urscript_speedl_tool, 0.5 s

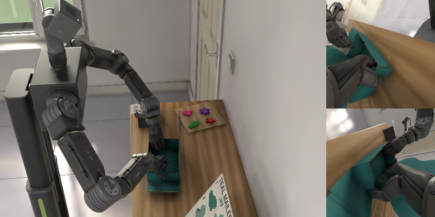R -25 1340 1315, 47 88 -2, 3 0 100, 16, tips 12 20 104, 12 59 106, 5 36 62, -8 34 56, -18 33 49. L -52 1374 1531, 26 95 19, 3 -20 98, 4, tips 13 -36 102, 17 -53 104, 4 -53 102, -10 -52 101, -23 -72 92. Base. Camera 1397, -1 60 80, 100 2 0

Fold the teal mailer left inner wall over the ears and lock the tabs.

speedl(in_tool([0.002, -0.001, -0.027, 0.00, 0.00, 0.00]), a=5) # right
rq_move(204) # right
set_thumb([0.000, 0.000, 0.000]) # right
set_index([0.000, 0.000, 0.000]) # right
set_middle([0.000, 0.000, 0.000]) # right
set_ring([0.000, 0.000, 0.000]) # right
set_little([0.000, 0.000, 0.000]) # right
speedl(in_tool([0.000, 0.000, 0.000, 0.00, 0.00, 0.00]), a=5) # left
rq_move(255) # left
set_thumb([0.000, 0.000, 0.000]) # left
set_index([0.000, 0.000, 0.000]) # left
set_middle([0.000, 0.000, 0.000]) # left
set_ring([0.000, 0.000, 0.000]) # left
set_little([0.000, 0.000, 0.000]) # left
set_base([0.000, 0.000, 0.000])
